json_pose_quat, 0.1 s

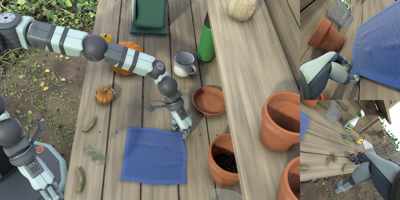R 580 2 1072, 0 0 -100, 100 0 0, 81, tips 13 -10 103, 18 89 104, 3 90 105, -11 90 102. L 646 495 893, 2 0 -100, -100 6 -2, 17, tips 12 -17 105, 12 -58 106, 5 -37 62, -9 -34 55. Camera 1013 -95 1909, -43 47 -77, 71 71 5
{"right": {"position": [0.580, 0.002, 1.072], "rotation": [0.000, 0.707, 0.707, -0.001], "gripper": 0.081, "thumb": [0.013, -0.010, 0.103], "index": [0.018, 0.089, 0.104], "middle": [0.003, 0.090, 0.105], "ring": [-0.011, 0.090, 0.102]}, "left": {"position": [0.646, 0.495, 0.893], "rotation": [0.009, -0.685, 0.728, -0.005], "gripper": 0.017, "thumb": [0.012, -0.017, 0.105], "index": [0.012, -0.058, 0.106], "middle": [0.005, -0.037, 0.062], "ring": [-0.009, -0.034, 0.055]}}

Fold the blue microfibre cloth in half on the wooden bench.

{"right": {"position": [0.581, 0.002, 1.072]}, "left": {"position": [0.645, 0.495, 0.890], "rotation": [0.007, -0.685, 0.728, -0.004], "gripper": 0.008, "thumb": [0.012, -0.023, 0.104], "index": [0.013, -0.050, 0.105], "middle": [0.005, -0.037, 0.063]}}
